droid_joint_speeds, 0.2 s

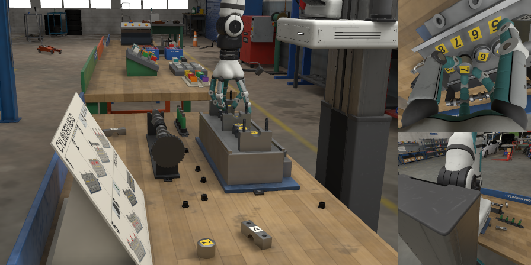R joints -11 34 139 -1 6 -1, 372 60 151, 0 0 -100, 97 22 0, 29, tips 0 -22 145, 89 -29 145, 13 19 145, -13 18 146, -91 -26 145. Torso joints 862. Base. Camera 710 1524 466, -16 -95 -26, -99 16 1

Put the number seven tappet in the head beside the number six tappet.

[0.00, 0.00, 0.00, 0.01, 0.00, -0.01, 0.91, 0.000, 0.000, 0.000, 0.041, -0.015, -0.023, 0.000, 0.000, 0.000, 0.000, 0.000, 0.000, -0.061, -0.008, -0.032, 0.000, 0.000, 0.000, 0.00]
